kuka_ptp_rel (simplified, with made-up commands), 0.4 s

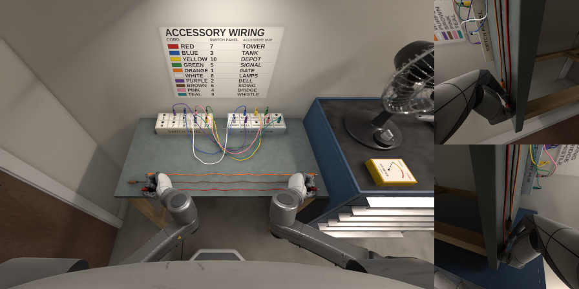R joints 1 39 -59 107 -42 -99 41, 409 -371 11, 1 -87 -49, 100 2 0, 5, tips 16 35 134, 17 65 135, 7 48 80, -11 43 71. L joints -6 17 -48 101 -59 -93 26, 406 275 11, 0 86 -50, -100 0 0, 5, tips 16 -35 134, 17 -65 135, 7 -47 80, -11 -43 71. Torso joints 855. Base. Head 0 54. Camera 125 -1 704, 58 0 -81, 0 -100 0

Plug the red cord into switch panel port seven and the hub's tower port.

R: PTP_REL {A1 0.07, A2 -0.02, A3 0.03, A4 -0.05, A5 0.09, A6 0.03, A7 -0.06}
R: GRIP(0.0)
R: SET_thumb({thumb_x 1.1, thumb_y 4.8, thumb_z 0.0})
R: SET_index({index_x 1.2, index_y -3.9, index_z 0.7})
L: PTP_REL {A1 0.07, A2 -0.07, A3 0.02, A4 -0.20, A5 0.04, A6 0.06, A7 0.04}
L: GRIP(0.6)
L: SET_thumb({thumb_x 1.1, thumb_y -4.3, thumb_z 0.0})
L: SET_index({index_x 0.9, index_y 4.1, index_z -0.3})
